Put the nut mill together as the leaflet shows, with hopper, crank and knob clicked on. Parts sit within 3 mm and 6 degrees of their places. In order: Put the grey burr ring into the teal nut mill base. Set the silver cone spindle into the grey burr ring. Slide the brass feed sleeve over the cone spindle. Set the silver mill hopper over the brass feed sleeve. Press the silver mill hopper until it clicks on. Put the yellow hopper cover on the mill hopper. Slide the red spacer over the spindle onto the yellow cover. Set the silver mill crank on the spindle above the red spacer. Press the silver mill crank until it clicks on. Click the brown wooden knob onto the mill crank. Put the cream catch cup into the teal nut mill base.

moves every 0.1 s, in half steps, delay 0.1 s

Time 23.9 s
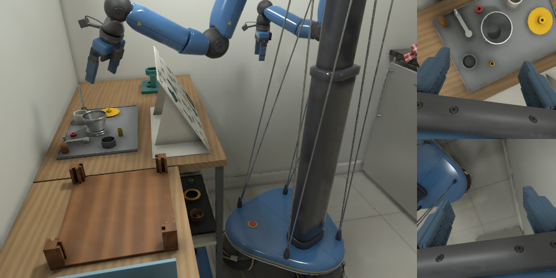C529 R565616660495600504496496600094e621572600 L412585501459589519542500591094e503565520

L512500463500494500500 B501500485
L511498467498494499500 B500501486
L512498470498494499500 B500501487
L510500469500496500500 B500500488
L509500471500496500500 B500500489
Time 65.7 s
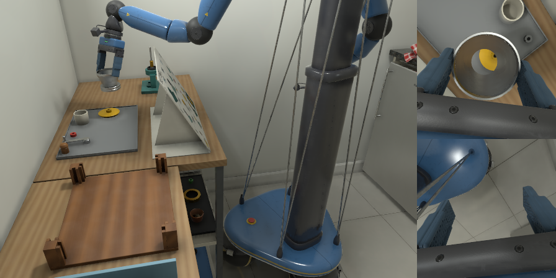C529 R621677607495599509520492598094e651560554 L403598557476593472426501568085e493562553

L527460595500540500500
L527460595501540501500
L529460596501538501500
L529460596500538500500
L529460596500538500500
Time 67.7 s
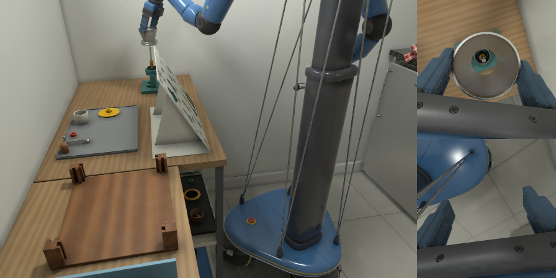C529 R621677607495599509520492598094e651560554 L429577636464593512534500594085e499558577

L501522499
L501548499
L500566500
L500576500
L501580499
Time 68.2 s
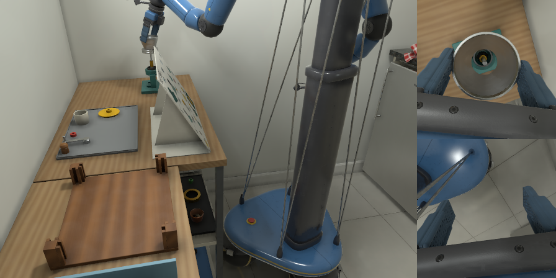C529 R621677607495599509520492598094e651560554 L429591636465593512533500594085e502561574

L501578499
L501562499
L500546500
L500532500
L501522499
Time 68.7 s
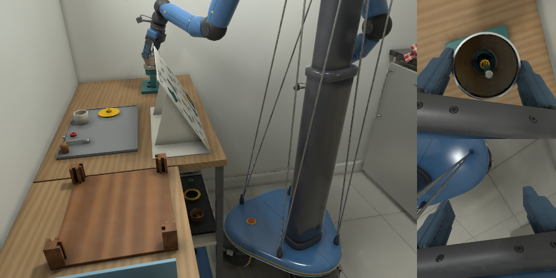C529 R621677607495599509520492598094e651560554 L429607636464593512533500594085e505562572

L501510499
hold
hold
L500500500500500500510
hold
hold
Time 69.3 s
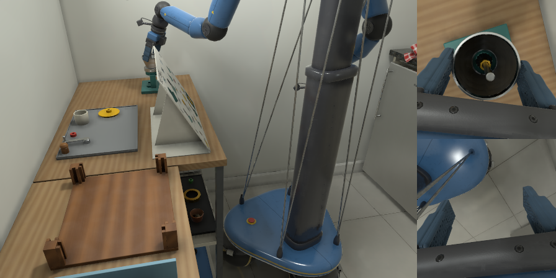C529 R621677607495599509520492598094e651560554 L429608636464592513533500594090e505563571

hold
L497492500
L493482501
L491474502
L491472502
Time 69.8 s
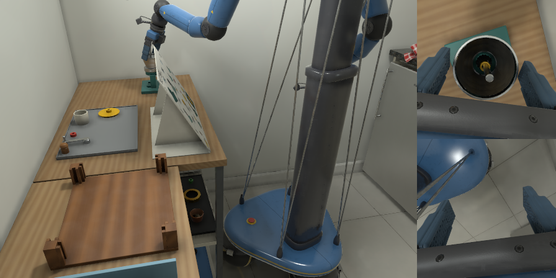C529 R621677607495599509520492598094e651560554 L428605636464593513533500594094e504562572

L494478503
hold
hold
L500500500500500500482
hold
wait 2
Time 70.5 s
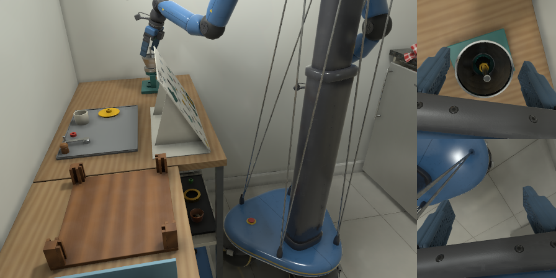C529 R621677607495599509520492598094e651560554 L427602637464593513534500594094e503561573

hold
hold
hold
L500504500
L500512500
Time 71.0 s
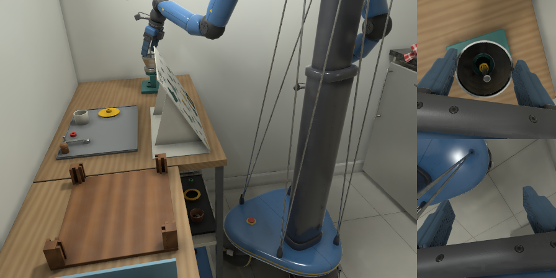C529 R621677607495599509520492598094e651560554 L427603637464593513533500594076e503561573

L500528497499500499500
L502540496499500496500
L502550493497500494500
L500558494495500494500
L500558494
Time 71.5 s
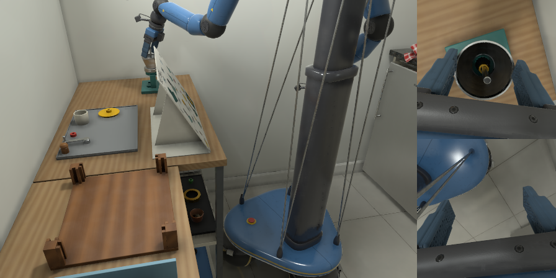C529 R622677606495599509520492598094e651560554 L427604637464592513534500594076e502560573

hold
hold
L500548494
L500536494497500494500
L502526496497500497500
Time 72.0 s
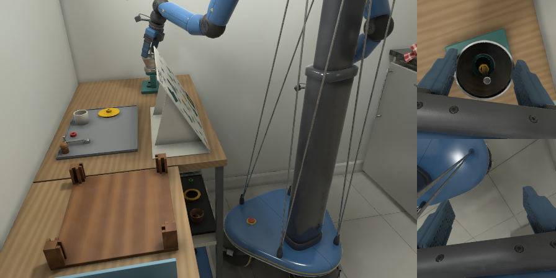C529 R621677607495599509520492598094e651561554 L427604637465593513534500594076e502561573

L500516497499500499500
L500508497
L500498497500500500500
L499484499500496500500
L499468499500492500467
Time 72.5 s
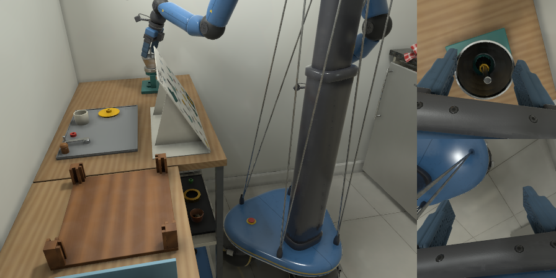C529 R620677607495599509520492598094e651560553 L427603636465593512532500595076e503561573

L493462498500484500500
L487468495500474497500
L478480488500468494500
L470492476499466496500
L466508460499464496500
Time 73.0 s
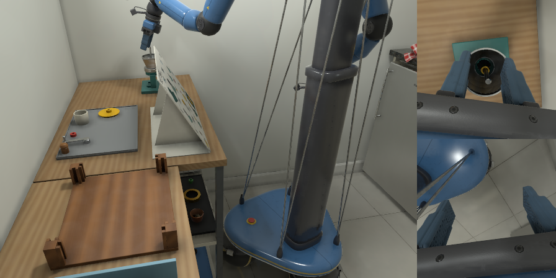C529 R621677607495599509520492598094e651560553 L422596634465594503509500600043e498558576

L466522445500464494500
L463532428500464494500
L465536418500464494500
L465542412499464496500
L465544412500464497500
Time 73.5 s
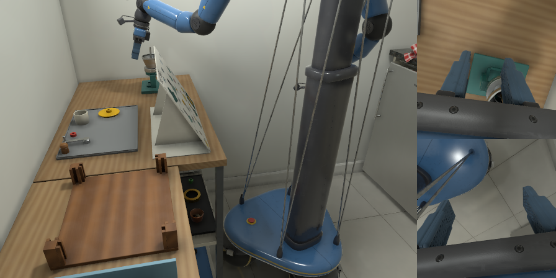C529 R621677607495599509520492598094e651560553 L412605614471595492474500597043e493557571

L464544414502464496500
L463544415502464496500
L461542416502466496500
L462542418502466496500
L464540416502464496500
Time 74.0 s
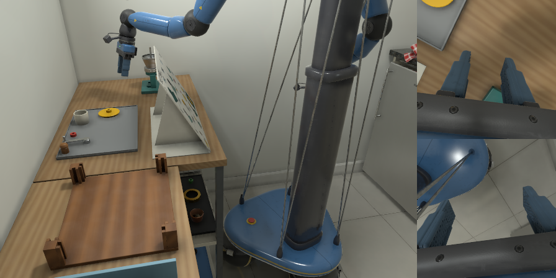C529 R621677607495599509520492598094e651560554 L402617590479597485443500582043e486556564

L465540415502464496500
L470540414503464497500
L475542414503464497500
L484542414503466500500
L491538419503468500500
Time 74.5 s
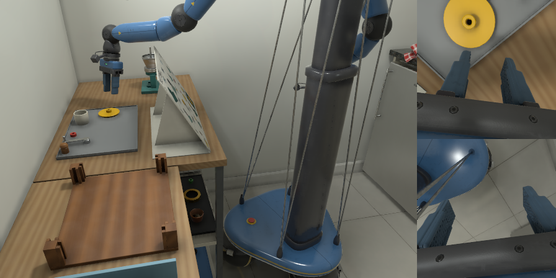C529 R621677607495599509520492598094e651560554 L394629567488598482419500558043e476550557

L499534433503474500500
L499522452501482501500
L501512475500490500500
hold
hold
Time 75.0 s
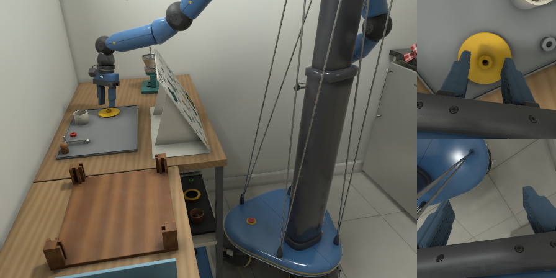C529 R621677607495599509520492598094e651560554 L394634555491598482411500545043e473549553

L501500501
hold
hold
L500514500
L501528501
L501528501
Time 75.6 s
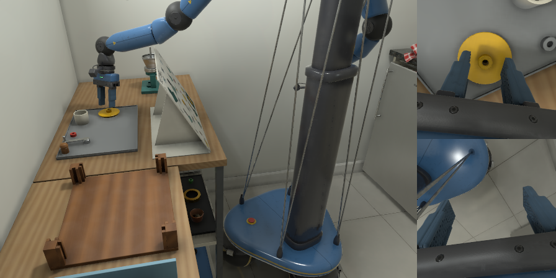C529 R621677607495599509520492598094e651560554 L394636555491598482411500545043e471547553

L500522500
L500512500
hold
hold
L500498500500500500460
